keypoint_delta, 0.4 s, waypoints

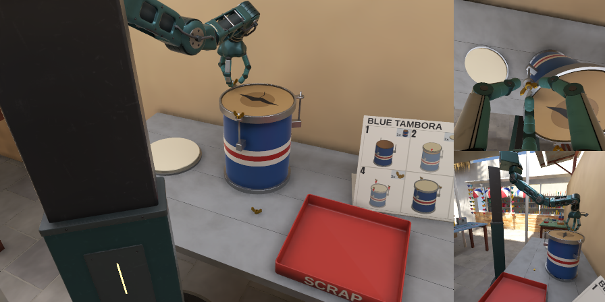R 1 506 1215, 0 100 0, 67 0 -74, 36, tips 0 -26 152, 24 14 153, -22 13 152. Base. Camera 831, -2 55 83, 100 4 0

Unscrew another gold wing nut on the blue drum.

R500500501498500503504500497t500498501i500500500m499502500 B500500501
